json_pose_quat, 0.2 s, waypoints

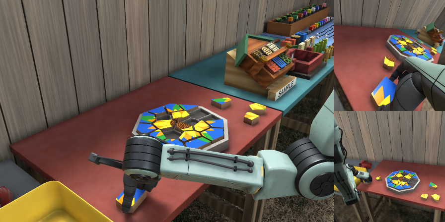R 548 228 30, 23 10 -97, 39 -92 0, 45, tips 20 11 149, 20 99 150, 8 52 86, -13 48 76. Base. Camera 96 667 606, 54 -70 -47, -79 -61 0
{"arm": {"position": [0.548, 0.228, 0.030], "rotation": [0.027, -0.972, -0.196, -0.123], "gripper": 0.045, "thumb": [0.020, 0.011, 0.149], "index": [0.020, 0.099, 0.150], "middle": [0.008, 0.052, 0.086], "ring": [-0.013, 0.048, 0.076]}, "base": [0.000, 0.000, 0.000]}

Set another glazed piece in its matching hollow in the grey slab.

{"arm": {"position": [0.548, 0.227, 0.053], "rotation": [0.022, -0.974, -0.191, -0.123], "gripper": 0.030, "thumb": [0.021, 0.030, 0.147], "index": [0.021, 0.080, 0.148], "middle": [0.008, 0.052, 0.077], "ring": [-0.013, 0.050, 0.070]}, "base": [0.000, 0.000, -0.001]}
